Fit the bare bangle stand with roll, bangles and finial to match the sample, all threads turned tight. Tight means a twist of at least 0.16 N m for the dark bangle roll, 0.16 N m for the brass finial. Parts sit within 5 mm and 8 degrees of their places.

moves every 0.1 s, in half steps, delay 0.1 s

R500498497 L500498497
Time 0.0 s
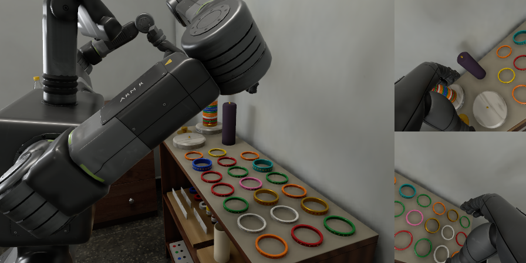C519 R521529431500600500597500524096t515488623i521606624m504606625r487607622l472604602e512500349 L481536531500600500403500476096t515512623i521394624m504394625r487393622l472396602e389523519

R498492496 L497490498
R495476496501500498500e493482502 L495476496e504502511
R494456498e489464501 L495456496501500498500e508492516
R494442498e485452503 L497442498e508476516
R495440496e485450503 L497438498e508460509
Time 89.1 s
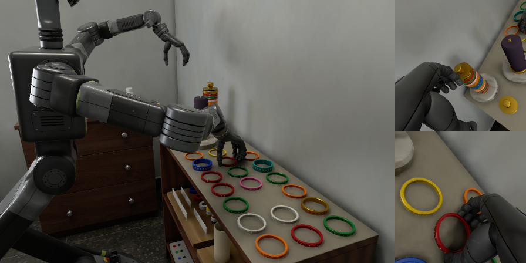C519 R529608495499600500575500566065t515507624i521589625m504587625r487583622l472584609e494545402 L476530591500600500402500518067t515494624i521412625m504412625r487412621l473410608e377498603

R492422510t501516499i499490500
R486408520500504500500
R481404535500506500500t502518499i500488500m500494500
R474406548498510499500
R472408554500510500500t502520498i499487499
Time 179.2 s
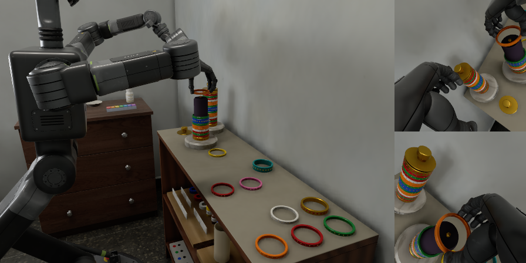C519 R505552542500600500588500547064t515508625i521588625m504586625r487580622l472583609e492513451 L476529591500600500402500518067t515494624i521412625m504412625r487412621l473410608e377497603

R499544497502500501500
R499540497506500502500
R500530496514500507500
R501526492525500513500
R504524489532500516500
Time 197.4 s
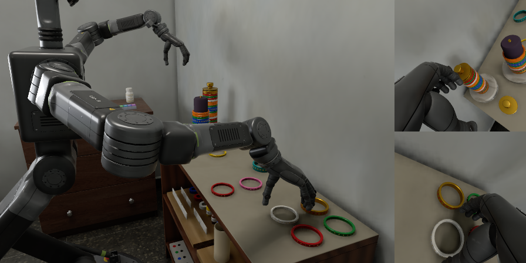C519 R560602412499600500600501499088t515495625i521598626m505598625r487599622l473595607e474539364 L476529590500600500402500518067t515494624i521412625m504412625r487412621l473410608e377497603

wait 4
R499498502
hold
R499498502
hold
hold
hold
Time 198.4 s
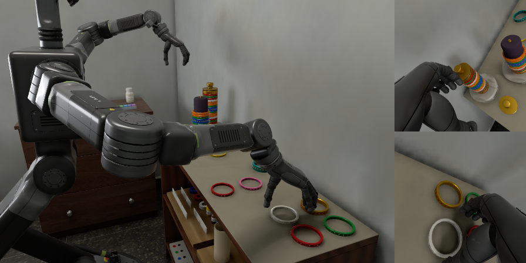C519 R560602412499600500600501499088t515495625i521598626m505598625r487599622l473595607e474539364 L476529590500600500402500518067t515494624i521412625m504412625r487412621l473410608e377497603

R497516501t500505500i500496500m499494501r500495500l500494502
R496534500t500511500i500491500m499488501r500490500
R496540500t500511500i500490500m500488500r500489500l499494501
R498530499t500509499i500491499m500496499r500496500l499498500
R498518499t500503500i500498500m500497500r500496500l499501499
Ri500501500r500494500l499500499
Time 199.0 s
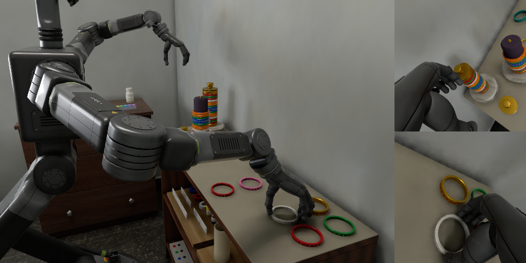C519 R560608412500600500600500499066t515506624i521587625m504587625r487588622l473583611e474541365 L476529590500600500402500518067t515494624i521412625m504412625r487412621l473410608e377497603

Rt500509500i500497500m500497500l499501498
Rt500510500i500496500
Rt501511500i500494500m500496500
R498498499t501512500i500493500m500494500r500499500l500500499
R497474501t501513499i500492500
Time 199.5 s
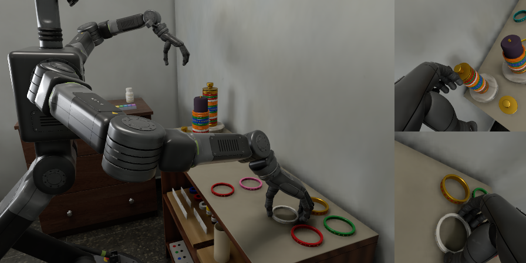C519 R560609412500600500600500499065t515507624i521588625m504586625r487582622l472584609e474541365 L476529590500600500402500518067t515494624i521412625m504412625r487412621l473410608e377497603

R495444507t501514499
R486424533500496500500t501516499i500491500m501494499r500499500e500470494
R471424562500494500500t501517499i500490500m501493499
R461434588500490500500t501518499
R457446599500490500500i499490500m500493499
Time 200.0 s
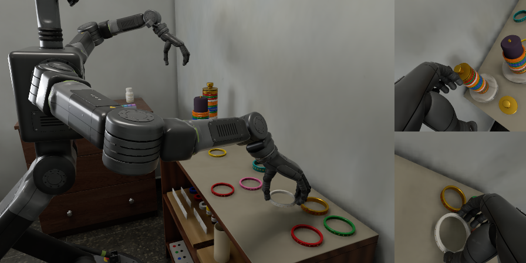C519 R556595420500600500600500501064t516508624i521588625m504586626r487581622l473583609e475537365 L476529590500600500402500518067t515494624i521412625m504412625r487412621l473410608e377497603

R455452605500488500500t500517499
R454454607500488500500t500516499
R454452607500488500500
R456454603500488500500i500491500
R455454605502488501500
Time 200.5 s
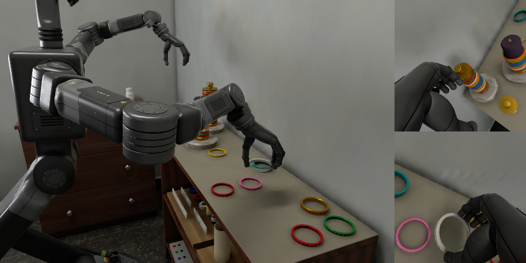C519 R545584446500600500599500511064t515508624i521588625m504586625r487581622l473583609e483536375 L476529590500600500402500518067t515494624i521412625m504412625r487412621l473410608e377497603

R455454605501488503500
R455454605499488502500
R455454605500488500500
R456454603500488500500
R454454602500488500500
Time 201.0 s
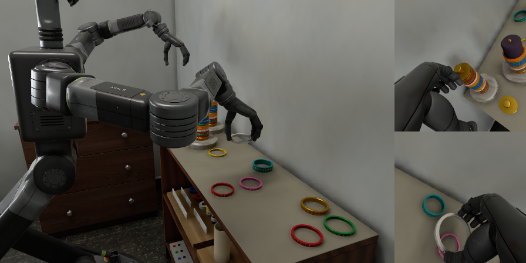C519 R534573473500600500598500521064t515508624i521588625m504586625r487581622l473583609e493534392 L476529590500600500402500518067t515494624i521412625m504412625r487412621l473410608e377497603

R454452602500488500500
R453452604502488501500
R456454603502488501500
R456454603500488500500
R454454602500488500500
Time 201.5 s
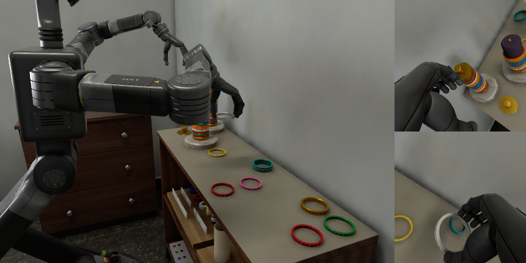C519 R523562499499600500595501531064t515508624i521588625m504586625r487581622l473583609e498528415 L476529590500600500402500518067t515494624i521412625m504412625r487412621l473410608e377497603

R454454602501488498500
R453458604503488499500t501515499i499491500
R453466604501488498500
R452478606500488500500
R455486605500488500500
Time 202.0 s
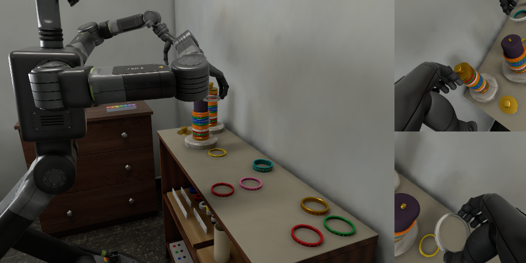C519 R512552525500600500591500541064t516508624i521588625m504586625r487581622l473583609e496521440 L476529590500600500402500518067t515494624i521412625m504412625r487412621l473410608e377497603

R461494588502490501500
R470496565503492499500
R483498534
hold
hold
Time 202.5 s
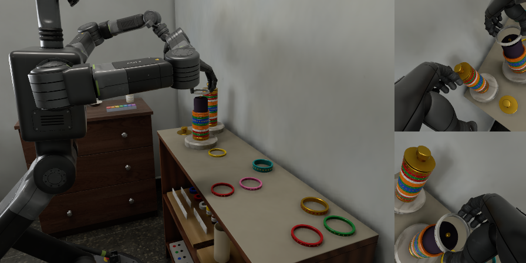C519 R505551543500600500588500547064t516508624i521588625m504586625r487581622l473583609e491519453 L476529591500600499402500518067t515494624i521412625m504412625r487412621l473410608e377497603

hold
hold
hold
hold
R498496495
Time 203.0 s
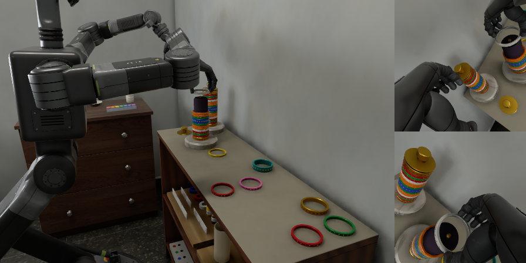C519 R505552543500600500588500547064t516508624i521588625m504586625r487581622l473583609e491519453 L476529591500600500402500518067t515494624i521412625m504412625r487412621l473410608e377497603

hold
Rt499515499
R500498496
hold
hold
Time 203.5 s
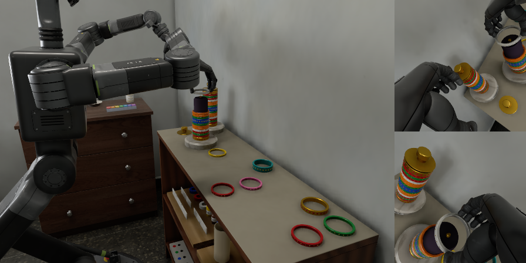C519 R505551542500600500588500547064t515508624i521588625m504586625r487581622l473583609e492519453 L476529590500600500402500518067t515494624i521412625m504412625r487412621l473410608e377497603

R499518497
R500536496
R500544496
R500536496504500501500
R500528496514500507500
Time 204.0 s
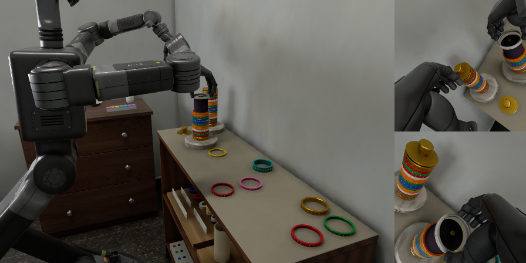C519 R505558542500600500588500547064t515508624i521588625m504586625r487581622l473583609e492523451 L476529590500600500402500518067t515494624i521412625m504412625r487412621l473410608e377497603

R501520492523500513500e513546464
R502518490532500518500
R503520491535500519500
R503522491538500518500
R503522491536500518500
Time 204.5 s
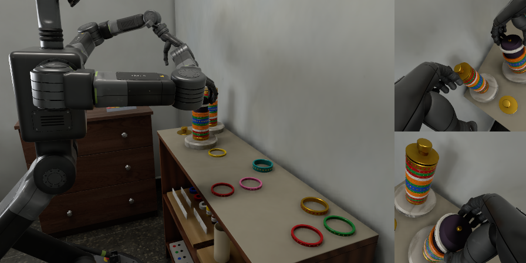C519 R505564542487596523588500547064t515508624i521588625m504586625r487581622l473583609e496536440 L476529590500600500402500518067t515494624i521412625m504412625r487412621l473410608e377497603

R502524490535500519500
R503524491535500519500
R503522492530500517500
R502518494523500513500
R500506496514500507500t501515499m501490498r500498500l500498500
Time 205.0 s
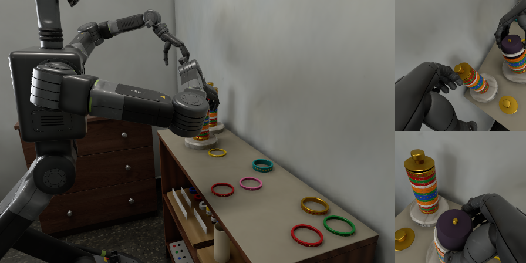C519 R506569541474584548588501547060t515509624i520583625m504586625r487581622l473583609e495548428 L476529590500600500402500518067t515494624i521412625m504412625r487412621l473410608e377497603

Rt501511500i500499500m501492499
Rt500508500i500501500m501493499
Rt500506500i500502500m500494499
Rt500506500i500502500
Rt500503500i500501500m500497500
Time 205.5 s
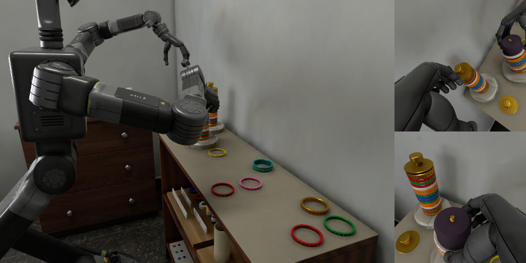C519 R506570541472581552588500547061t516508624i521584625m504586625r487579622l473581609e494550427 L476529591500600499402500518067t515494624i521412625m504412625r487412621l473410608e377498603

Rt500501500i500499500m501500500
Rt500499500i500499500m500501500r500501500l500501500
Rt500499500i500501500m500501500r500502500l500502500
Rt500498500i500503500m500502500r500503500l500503500
Rt500497500i500504500m500503500r500504500l500504500
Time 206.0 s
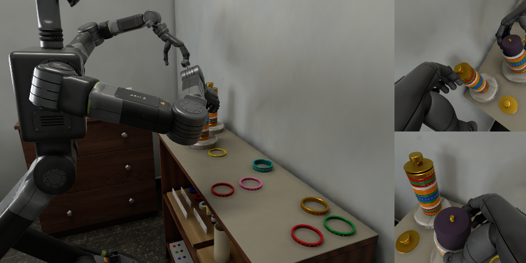C519 R506570541472581552588500547064t515507624i521584625m504588625r487580622l473582609e494550427 L476529590500600500402500518067t515494624i521412625m504412625r487412621l473410608e377497603

Rt500492500i500510500m500508500r500513500l500511499
Rt500489500i500512500m500510500r500516500l500515496
Rt500492500m500507500r500513499
hold
hold
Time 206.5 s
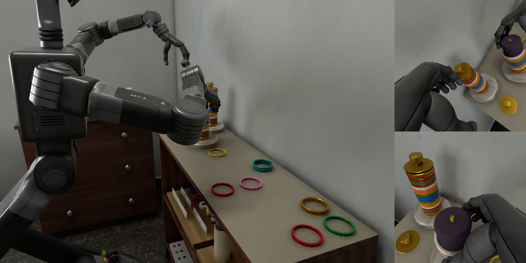C519 R506570541472581552588500547088t515495625i521598626m504598626r487598622l473596606e494550427 L476529590500600500402500518067t515494624i521412625m504412625r487412621l473410608e377497603

hold
R505492487497500497500
R516482463489500494500
R529476434482502491500
R537476411478504490500
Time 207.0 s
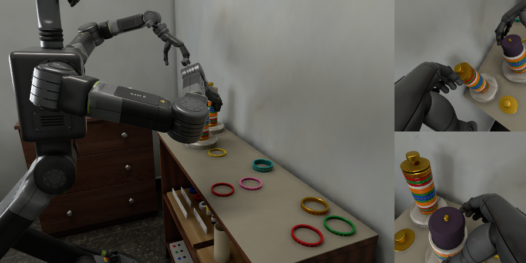C519 R509568535475585547589500547088t515495625i521598625m504599625r487599621l473596606e496546423 L476529591500600499402500518067t515494624i521412625m504412625r487412621l473410608e377497603

R534492397476506489500
R520516392477510492500
R512536392479512492500
R507544394482514496500
R507544394482514496500
